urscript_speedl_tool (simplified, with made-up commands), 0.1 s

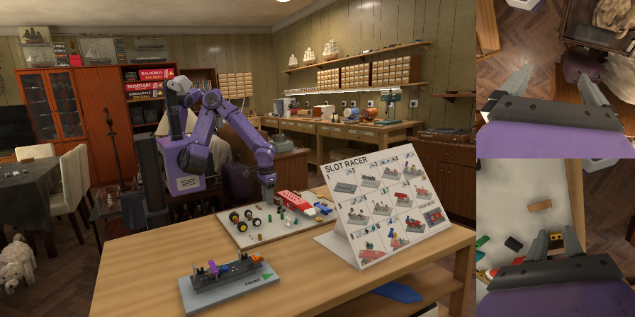R 89 461 1060, 0 100 0, -32 0 95, 35. L -156 204 1832, 0 100 0, -40 0 92, 94. Base. Camera 492, -2 24 97, 100 9 0

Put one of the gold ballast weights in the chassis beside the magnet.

right: speedl(in_tool([-0.002, -0.001, 0.019, 0.00, 0.00, 0.00]), a=5)
right: rq_move(159)
left: speedl(in_tool([0.000, 0.000, 0.000, 0.00, 0.00, 0.00]), a=5)
left: rq_move(0)
set_base([0.000, 0.000, 0.00])
